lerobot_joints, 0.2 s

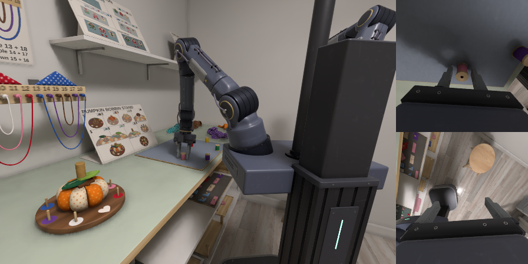R joints 9 7 -2 88 -20 82 -8, 408 -368 372, 0 0 -100, 0 -100 0, 110. L joints 25 40 -7 113 -47 31 -19, 338 388 29, -15 9 -98, -53 -85 0, 44. Torso joints 577. Base. Camera -573 421 378, 97 -12 -23, -11 -99 3
{"right_j1.pos": 8.8, "right_j2.pos": 7.0, "right_j3.pos": -2.0, "right_j4.pos": 87.9, "right_j5.pos": -19.7, "right_j6.pos": 81.7, "right_j7.pos": -8.5, "right_grip.pos": 100, "left_j1.pos": 25.2, "left_j2.pos": 39.8, "left_j3.pos": -6.7, "left_j4.pos": 112.8, "left_j5.pos": -46.5, "left_j6.pos": 30.8, "left_j7.pos": -19.2, "left_grip.pos": 40, "t1.pos": 576.5, "forward.pos": 0.0, "left.pos": 0.0, "turn_left.pos": 0.0}

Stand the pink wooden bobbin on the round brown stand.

{"right_j1.pos": 8.8, "right_j2.pos": 7.0, "right_j3.pos": -2.0, "right_j4.pos": 87.9, "right_j5.pos": -19.7, "right_j6.pos": 81.7, "right_j7.pos": -8.5, "right_grip.pos": 100, "left_j1.pos": 25.2, "left_j2.pos": 39.7, "left_j3.pos": -6.6, "left_j4.pos": 112.8, "left_j5.pos": -46.5, "left_j6.pos": 30.9, "left_j7.pos": -19.3, "left_grip.pos": 4, "t1.pos": 576.5, "forward.pos": 0.0, "left.pos": 0.1, "turn_left.pos": 0.0}
